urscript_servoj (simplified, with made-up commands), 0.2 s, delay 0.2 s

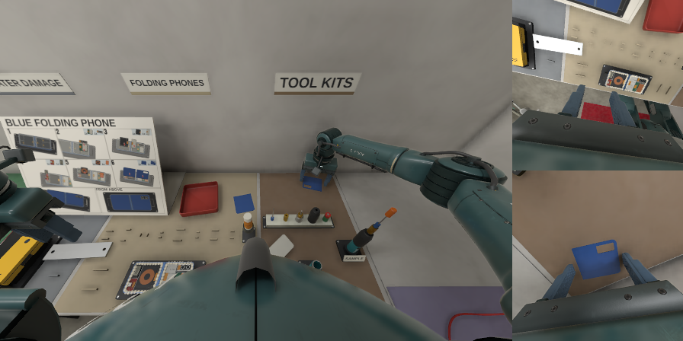R joints 71 31 -89 62 -101 74 -132, 569 -237 820, 1 0 -100, 27 96 0, 86. L joints 113 105 -101 138 95 -102 35, 250 383 1030, 0 0 -100, 1 -100 0, 46. Torso joints 426. Base. Head 0 46. Camera 110 0 1355, 69 0 -72, 0 -100 0
right: servoj([1.2406, 0.5430, -1.5553, 1.0761, -1.7571, 1.2920, -2.3108])
right: rq_move(55)
left: servoj([1.9702, 1.8244, -1.7561, 2.4103, 1.6588, -1.7769, 0.6134])
left: rq_move(149)
set_torso([0.426])
set_base([0.000, 0.000, 0.0000])
set_head([-0.0010, 0.8028])

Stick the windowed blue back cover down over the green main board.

right: servoj([1.2327, 0.5371, -1.5568, 1.0634, -1.7586, 1.2826, -2.3159])
set_base([0.000, 0.000, -0.0001])
set_head([0.0009, 0.8012])
